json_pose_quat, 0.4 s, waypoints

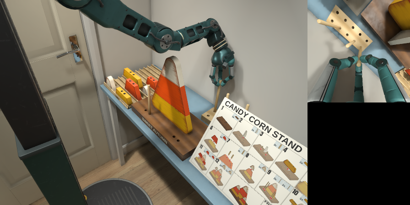R 629 -49 199, -3 -14 -99, -35 93 -12, 6, tips 0 -11 151, 10 6 151, -10 6 151. Base. Camera -55 -629 780, 39 67 -63, 86 -51 -2
{"arm": {"position": [0.629, -0.049, 0.199], "rotation": [0.025, 0.175, -0.982, 0.066], "gripper": 0.006, "thumb": [0.000, -0.011, 0.151], "index": [0.010, 0.006, 0.151], "middle": [-0.010, 0.006, 0.151]}, "base": [0.000, 0.000, 0.000]}

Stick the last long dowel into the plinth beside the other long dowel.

{"arm": {"position": [0.629, -0.049, 0.223], "thumb": [0.000, 0.006, 0.141], "index": [-0.012, -0.007, 0.135], "middle": [0.013, -0.007, 0.136]}}
